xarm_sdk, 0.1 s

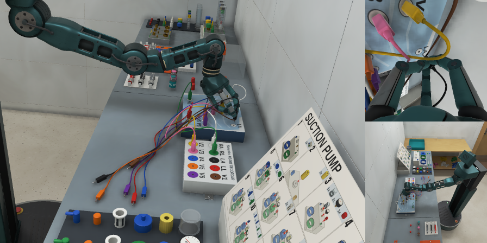R 731 -150 91, 53 -38 -76, 63 -43 65, 1, tips 0 0 148, 12 7 151, -11 6 151. Base. Camera 242 -1289 705, 23 85 -48, 97 -22 9
arm.set_servo_cartesian([730.7, -150.5, 90.8, 139.3, 0.6, 55.4])
arm.set_gripper_position(4)
arm.move_thumb(0.0, -0.1, 147.6)
arm.move_index(11.5, 6.6, 151.4)
arm.move_middle(-10.9, 6.3, 151.4)
base.move(0.0, 0.0, 0.0)

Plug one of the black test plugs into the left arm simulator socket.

arm.set_servo_cartesian([730.7, -150.4, 88.6, 139.4, 0.1, 55.4])
arm.set_gripper_position(61)
arm.move_thumb(0.0, 10.9, 140.2)
arm.move_index(-12.7, -7.5, 134.8)
arm.move_middle(13.2, -7.8, 134.0)
